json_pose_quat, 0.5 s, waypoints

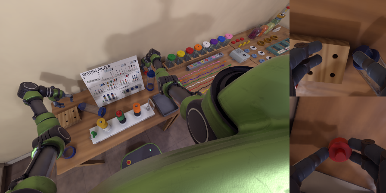R 740 -370 44, 0 0 -100, -86 -52 0, 27, tips 0 -21 145, 12 23 146, -12 24 146. L 680 317 105, 0 0 -100, 10 -99 0, 46, tips 0 32 145, 12 -31 147, -12 -31 147. Base. Camera 96 -31 831, 45 -23 -87, -45 -89 0
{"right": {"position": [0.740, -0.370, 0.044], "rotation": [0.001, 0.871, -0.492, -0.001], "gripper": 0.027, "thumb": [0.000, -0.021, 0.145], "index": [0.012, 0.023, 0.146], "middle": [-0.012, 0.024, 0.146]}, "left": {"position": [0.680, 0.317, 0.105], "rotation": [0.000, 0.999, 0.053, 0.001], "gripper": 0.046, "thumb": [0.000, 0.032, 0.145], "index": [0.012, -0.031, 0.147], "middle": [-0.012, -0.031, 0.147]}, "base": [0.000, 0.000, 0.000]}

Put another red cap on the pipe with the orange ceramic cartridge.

{"right": {"position": [0.720, -0.364, 0.183], "rotation": [0.000, 0.877, -0.481, -0.001], "gripper": 0.012, "thumb": [0.000, -0.007, 0.139], "index": [0.012, 0.010, 0.142], "middle": [-0.012, 0.011, 0.142]}}
